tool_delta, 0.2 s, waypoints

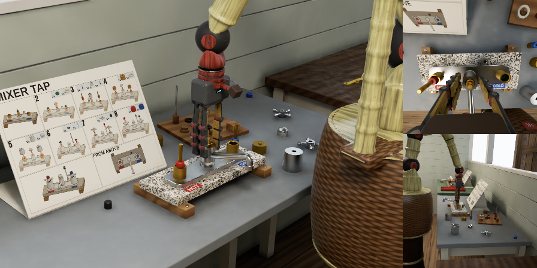R 47 698 1530, 1 100 0, 66 -1 75, 47. Base. Camera 810, 2 40 92, 100 -4 0

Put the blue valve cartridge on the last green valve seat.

R501501459 B500500500
